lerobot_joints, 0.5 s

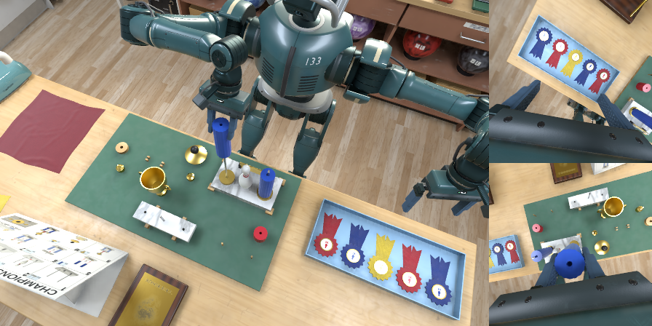R joints 121 30 -84 105 -76 99 77, 418 -81 343, 31 0 -95, 1 -100 0, 44. L joints 116 84 -84 105 -87 110 -140, 382 463 295, 20 7 -98, 34 -94 1, 110. Torso joints 406. Base. Camera 771 136 984, -41 -18 -90, -41 91 1
{"right_j1.pos": 120.9, "right_j2.pos": 29.7, "right_j3.pos": -84.2, "right_j4.pos": 105.3, "right_j5.pos": -76.1, "right_j6.pos": 98.7, "right_j7.pos": 76.6, "right_grip.pos": 40, "left_j1.pos": 115.9, "left_j2.pos": 84.0, "left_j3.pos": -84.1, "left_j4.pos": 104.5, "left_j5.pos": -87.0, "left_j6.pos": 110.4, "left_j7.pos": -140.0, "left_grip.pos": 100, "t1.pos": 406.2, "forward.pos": 0.0, "left.pos": 0.0, "turn_left.pos": 0.0}

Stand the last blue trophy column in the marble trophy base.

{"right_j1.pos": 119.4, "right_j2.pos": 30.3, "right_j3.pos": -85.0, "right_j4.pos": 107.6, "right_j5.pos": -77.7, "right_j6.pos": 97.2, "right_j7.pos": 77.7, "right_grip.pos": 31, "left_j1.pos": 115.9, "left_j2.pos": 84.0, "left_j3.pos": -84.1, "left_j4.pos": 104.5, "left_j5.pos": -87.0, "left_j6.pos": 110.4, "left_j7.pos": -140.0, "left_grip.pos": 100, "t1.pos": 406.2, "forward.pos": 0.1, "left.pos": 0.0, "turn_left.pos": 0.0}
